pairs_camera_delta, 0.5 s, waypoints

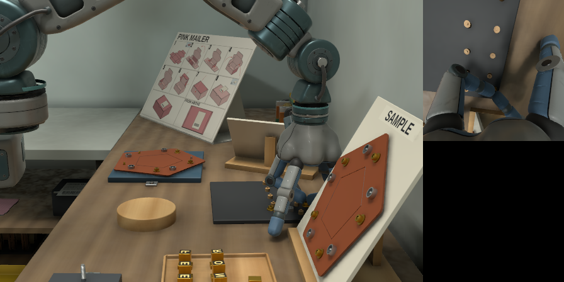R 164 121 911, 0 97 25, 83 14 -54, 1, tips 0 -10 127, 117 0 144, 0 10 127, -117 0 144. Base. Camera 358, 0 -97 -26

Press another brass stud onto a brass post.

position x=-78 y=-49 z=+29 grip=-1 thumb thumb_x=+0 thumb_y=+1 thumb_z=+0 index index_x=-1 index_y=+0 index_z=+1 middle middle_x=+0 middle_y=-1 middle_z=-1 ring ring_x=+2 ring_y=+0 ring_z=+1 | base forward=+0 left=+0 turn_left=+0.0
